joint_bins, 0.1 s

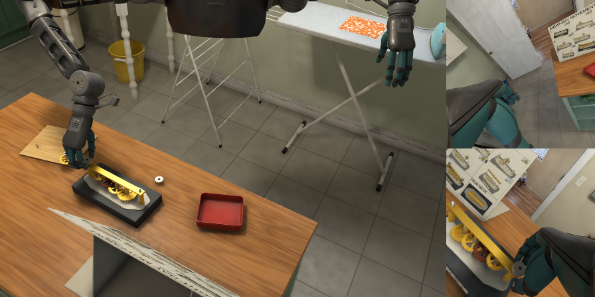R joints 92 75 -118 118 -142 55 -98, 502 -357 102, 0 1 -100, 96 -27 -1, 31, tips 15 24 124, 23 70 126, 7 70 126, -10 40 65. L joints 56 121 -44 128 103 -56 17, 381 467 377, 0 0 -100, -100 0 0, 96, tips 15 12 123, 21 -106 124, 4 -106 125, -13 -107 122. Torso joints 496. Base. Camera 1291 45 906, -73 0 -68, -3 100 3

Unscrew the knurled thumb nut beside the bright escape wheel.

126 115 132 123 137 158 165 84 128 128 128 128 128 128 128 128 128 128 128 128 128 128 128 128 128 128 128 255 128 128 128 128 128 128 128 128 128 128 128 128 127 128 128 128
